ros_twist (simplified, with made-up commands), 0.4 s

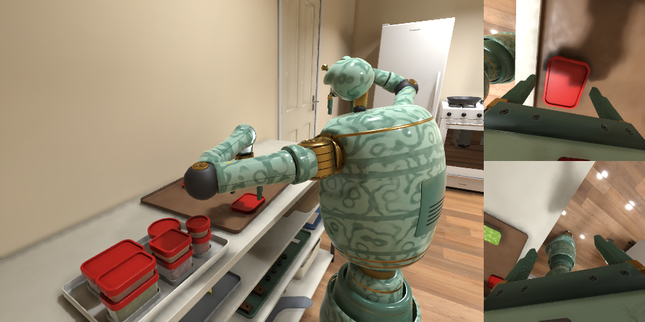R 413 -369 273, 1 0 -100, -42 -91 0, 110. L 359 289 63, -1 0 -100, 94 34 -1, 103. Base. Camera -325 814 484, 76 -57 -33, -61 -79 -5

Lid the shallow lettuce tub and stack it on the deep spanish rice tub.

right_twist: {linear: {x: 0.000, y: 0.000, z: 0.000}, angular: {x: 0.00, y: 0.00, z: 0.00}}
right_gripper: {position: 0.110}
left_twist: {linear: {x: 0.015, y: -0.037, z: -0.011}, angular: {x: 0.00, y: 0.00, z: 0.00}}
left_gripper: {position: 0.103}
cmd_vel: {linear: {x: 0.000, y: 0.000}, angular: {z: 0.000}}
